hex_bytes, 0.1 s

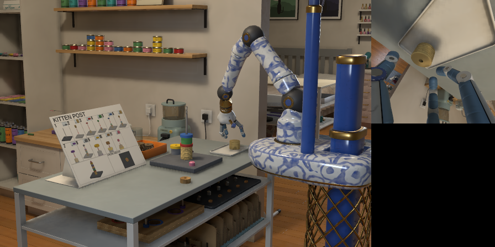R 211 538 2525, 10 89 44, -98 0 22, 57, tips 0 -79 146, 13 8 147, -13 7 147. Base. Camera 620, 0 19 98, 100 0 0

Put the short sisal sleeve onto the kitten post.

8108118518008008009A3800800800800800800800800800800800800
